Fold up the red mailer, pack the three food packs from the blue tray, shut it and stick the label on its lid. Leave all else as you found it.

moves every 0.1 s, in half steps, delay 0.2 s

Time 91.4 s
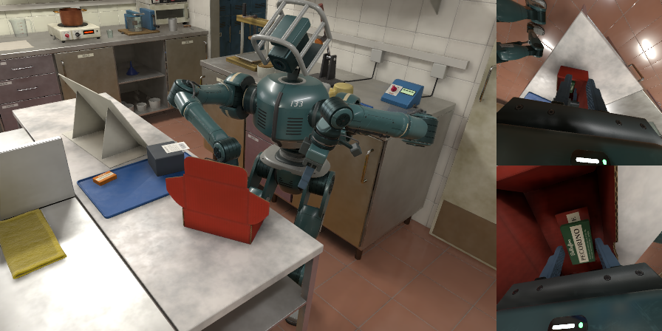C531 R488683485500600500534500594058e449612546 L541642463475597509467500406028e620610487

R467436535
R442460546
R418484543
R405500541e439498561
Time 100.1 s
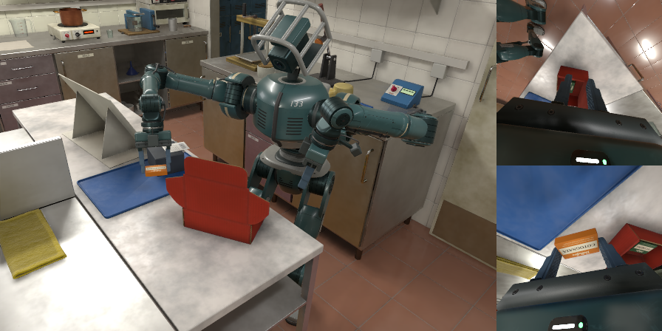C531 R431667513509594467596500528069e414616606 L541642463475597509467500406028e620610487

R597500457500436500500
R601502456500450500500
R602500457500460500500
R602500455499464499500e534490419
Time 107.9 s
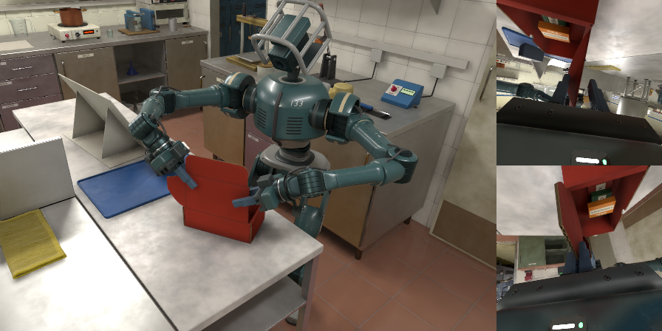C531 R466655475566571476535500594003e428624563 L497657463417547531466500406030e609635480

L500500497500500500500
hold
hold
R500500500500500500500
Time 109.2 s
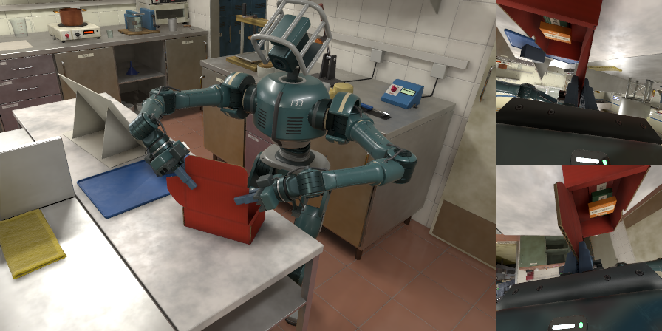C531 R466655475566571475536500593003e428624562 L497657463418547532464500407007e609635480

hold
hold
hold
hold
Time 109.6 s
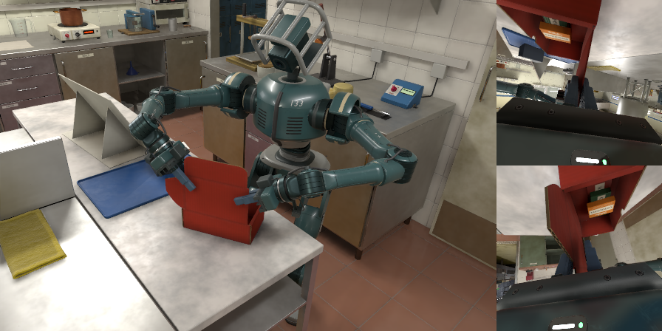C531 R466655475566571475535500593025e428624562 L497657463417547531465500406007e609635480

hold
R486502508500498500500
R465506518500496500500
R442510526
R422512531
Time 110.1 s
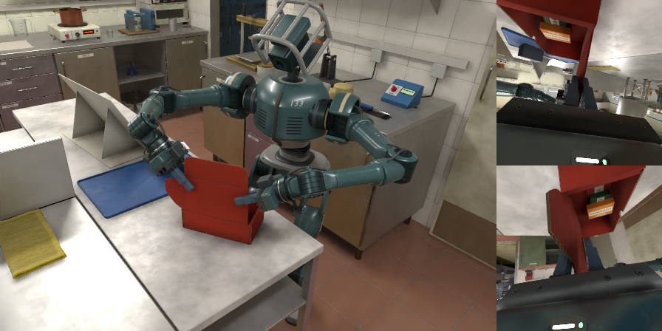C531 R464655476566571475535500594026e428624563 L497657463417547530466500406007e609635480

R428510537
R451508545
R487506545
R517502542
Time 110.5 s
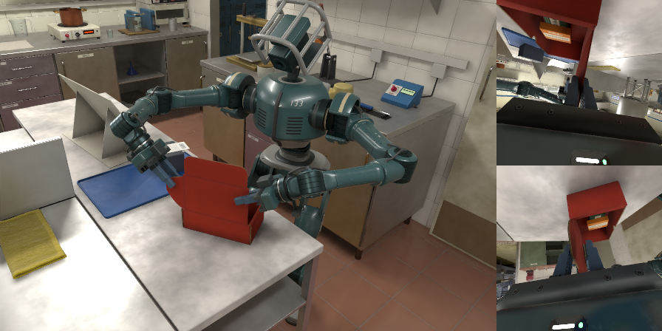C531 R450657483566571476534500594026e424626569 L497657463417547531465500406007e609635480

R538502533
R549500523
R553500511
R554500499e503490494
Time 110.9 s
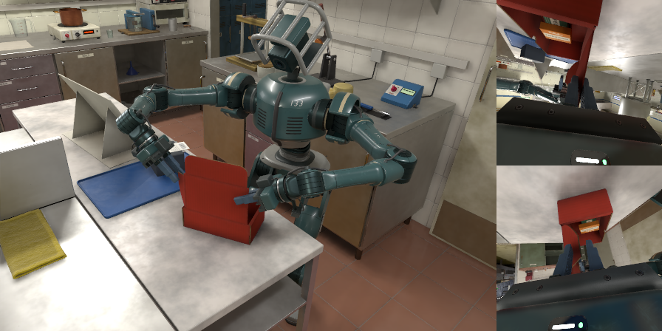C531 R453657490566571475534501594026e419627577 L497657463418547532464500407007e609635480

R544502498 L501500501494496503500
R524504505 L502502509486498505500
R511508515 L504504516476500509500
R508512517 L505506523470500512500
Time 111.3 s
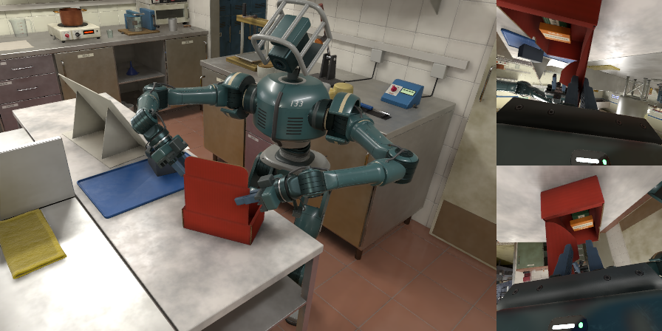C531 R464658491566571476534500594026e419626578 L498657463416547529466497406007e610635480

R506514519 L506508524466500513500
R506518519 L506510524464500514500
R506518519 L508512523466500513500
R506520519 L508514523466502513500
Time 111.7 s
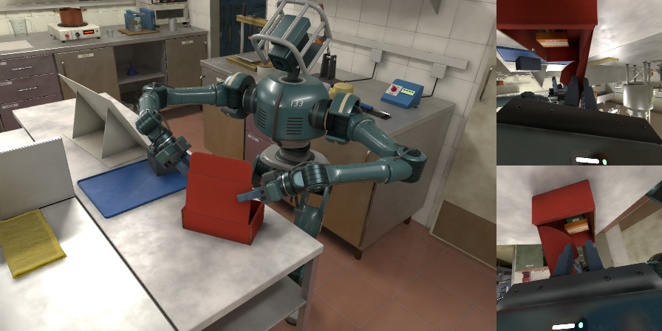C531 R465660495566571476534500594026e417627581 L499658467413545518468473409007e616635482

R508522517 L508516523466502513500
R506524516 L506518521466500513500
R504524513 L505520520466500513500
R505524512 L506522519466500513500e517498509
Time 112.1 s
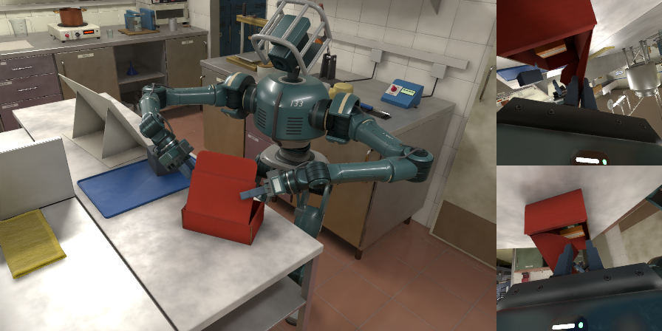C531 R467665499566571476534501594026e416629585 L501660472408540506471447420007e623636485

R487502518500500503500 L505518514476502509500e511498506
R459466532498502507500
R456442532494504517500
R479440522490504528500
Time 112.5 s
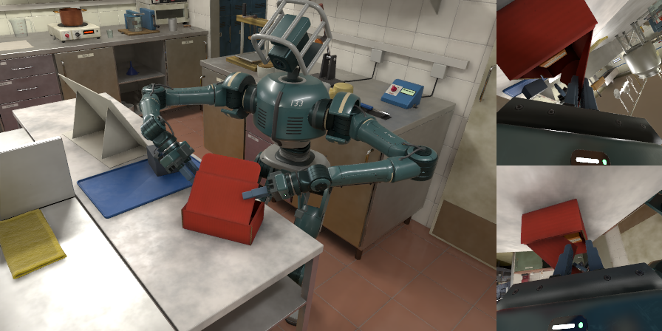C531 R465667503565572475534501594026e415630588 L502663475406533499476429434007e627636487

R501444510490504534500
R507446507490506536500
R507448507490506536500
R507448507489506535500
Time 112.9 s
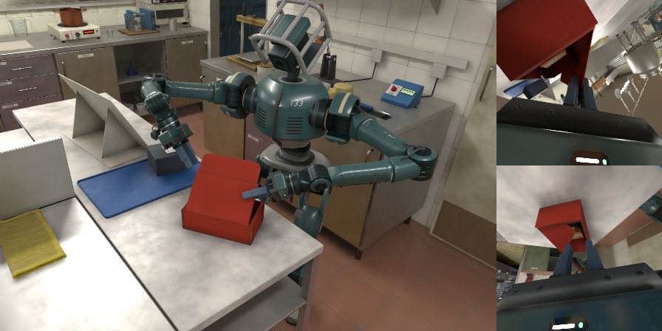C531 R461654507549581468536515592026e414623595 L502663475406533499476429434007e627636487

R517448504489506535500e514446495
R530448497489504535500
R556462487492504527500
R582482474497502514500
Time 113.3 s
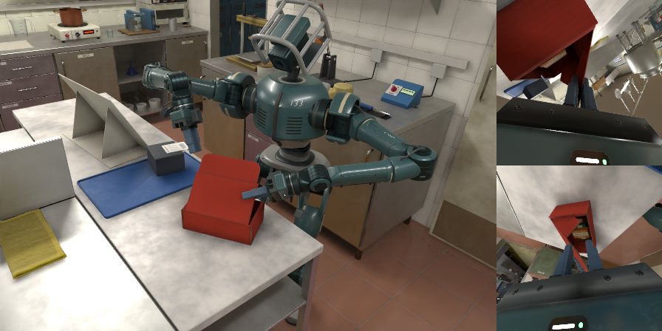C531 R464643508524588459534532589026e416613595 L502663475406533499476429434007e627636487

R598498464
R601502462
R599504463e552468427
R599506463
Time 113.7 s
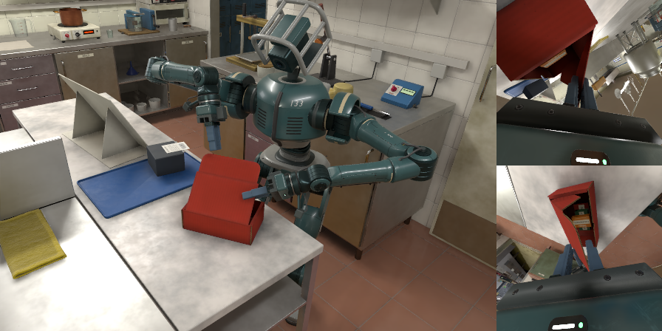C531 R481640502515589457531537587026e423603583 L502663475406533499476429434007e627636487

R577518478
R548534499
R523544517
R512546522
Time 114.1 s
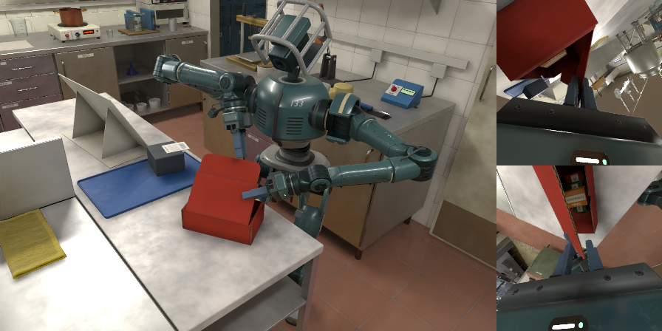C531 R499642496515589457531537587026e433598568 L502663475406533499476429434007e627636487

R509548522500500500500
R506552519
R502556509 L500500497503498500500
R499556499
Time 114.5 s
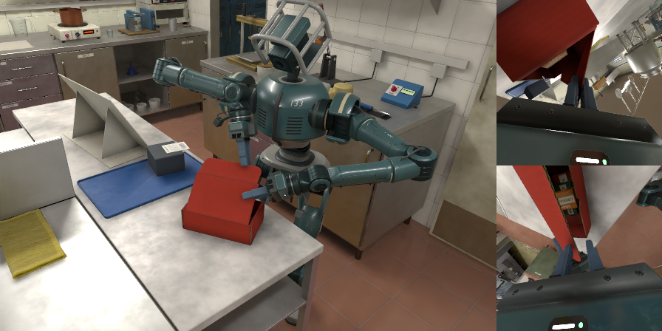C531 R502651500515588456532538587026e433600567 L502663476406533499475428435007e627636487

R493554487
R490548474e502518485
R487536468e505514485 L500500497
R487524468
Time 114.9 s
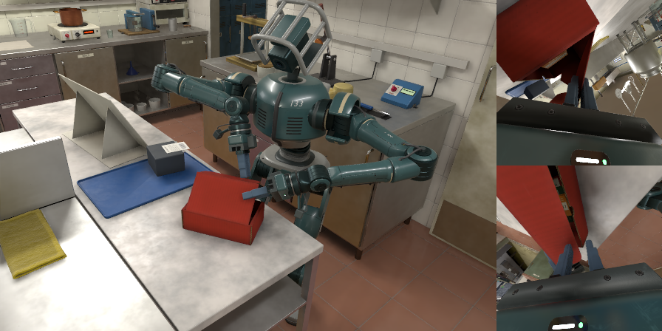C531 R502662499516588456531538587026e432605565 L502663475406533499475429435007e627636487

R490516477
R493508487
hold
hold
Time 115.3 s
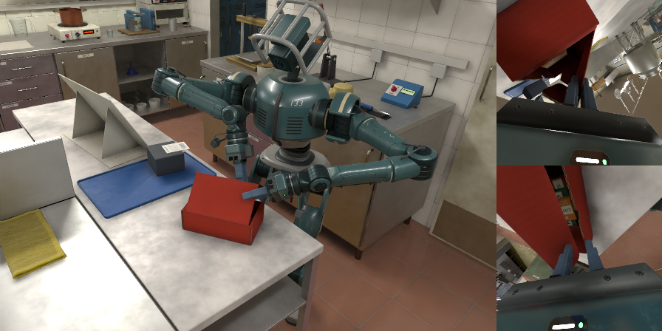C531 R500666495516589456531537587025e433607563 L502663475406533498476429434007e627636487

R496508496 L501506504494500503500
R495514494500496500500 L503510506488500505500
R493518493500494500500 L502512509484500506500
R492520491500494500500 L504516513480502508500
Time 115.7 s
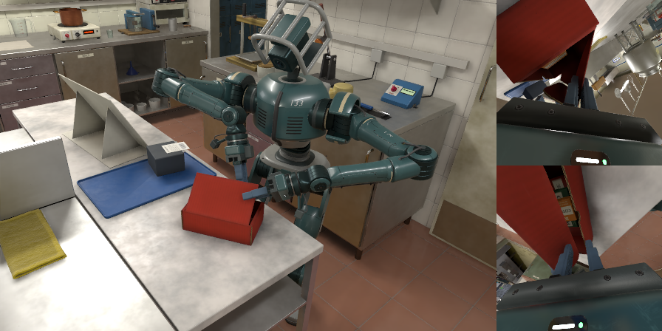C531 R500667494516589457531537587025e433607563 L502664475405532497477426436007e627636487

R495522494 L504518516478502509500
R496520498500498503500 L503520519478502509500
R498516504 L503520519478502509500
R498514507 L502520517477504508500
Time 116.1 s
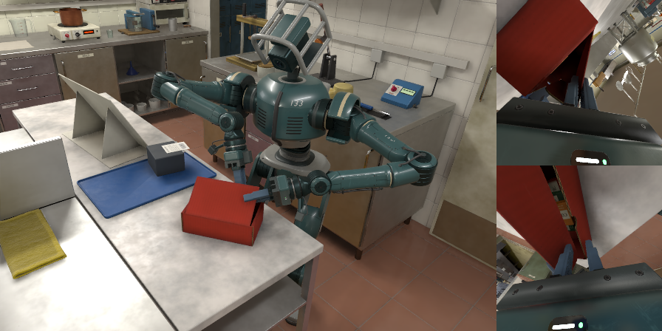C531 R500671494518589458528537589025e432610562 L503666476404525492482416449007e629641488

R500510508 L502522517477504508500
R500508508500504500500 L502522514480502508500
R501502507516518499500 L502516511488502505500
R501494504533532497500 L501510507496502501500
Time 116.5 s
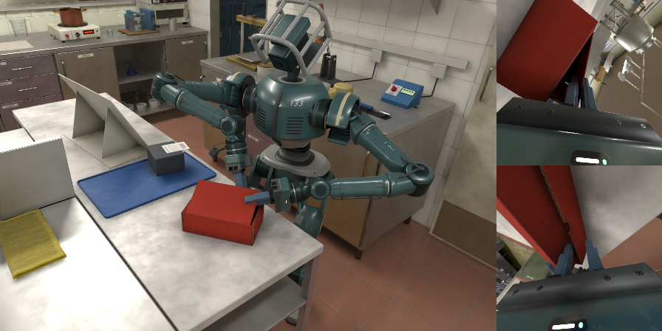C531 R500675496518589458527537589025e431612562 L503669478402518488487407465007e631653492

R501490501541540497500
R501490501541542497500
R503494503538538497500
R503502503530530497500
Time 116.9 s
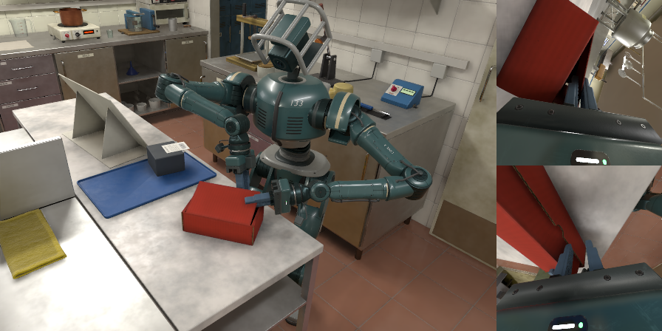C531 R501674497512597477548515587025e436610557 L503670479402516488489406469007e631657494

R501516501517516498500
R499524501506506500500
R499520499
hold
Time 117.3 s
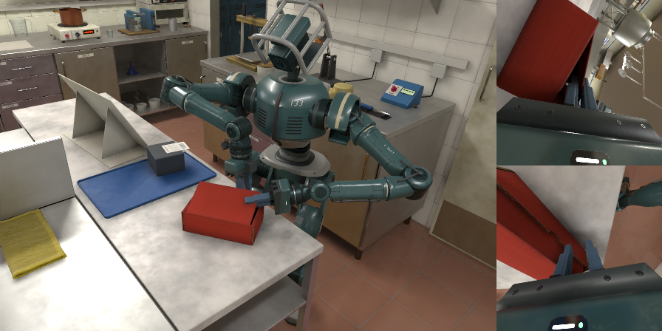C531 R502675498511599493563498578025e442611552 L503670479402516488489406469007e631657494

hold
hold
L500500503503500500510
L503496503503500500507
L517492504
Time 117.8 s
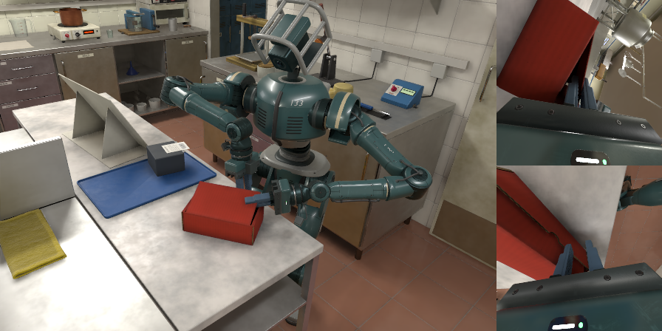C531 R502676498510599492563500578025e442611552 L503670479402516488489406469007e631657494

L532492503
L551492505
L559490505499500499500
L551486505491502490500
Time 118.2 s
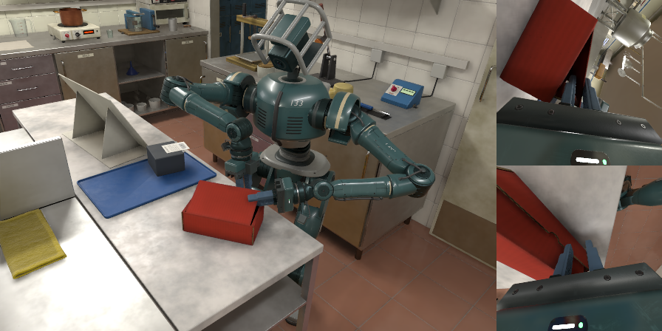C531 R502676498510599492563500578025e442611552 L506669480402516488489406468014e634655495

L535478500481502482500
L516470494470500473500
L503466492462500464500
L482466498462500464500
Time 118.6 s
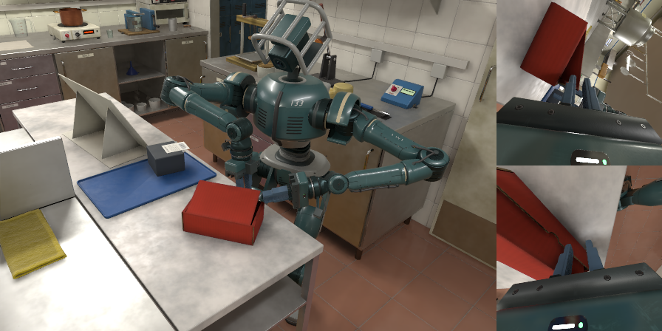C531 R502676498510599492563500578025e442611552 L517666481403521487482405475014e643641499

R499512501 L462472503467500470500
R497500503501496499500 L444490510481500482500
R497484506500494497500 L437512514493500493500
R492478512496486496500 L454536512
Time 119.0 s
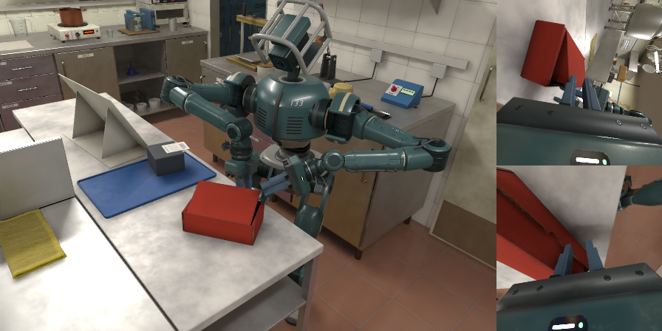C531 R502676498510599492563500578025e442611552 L516660480409538481462408497014e638633494

R489478518492478494500e472492529 L481552506
R489482521490474493500 L499554501
R489484524490474493500 L500546497e499520501
R489486524489472491500 L500536497e499516501
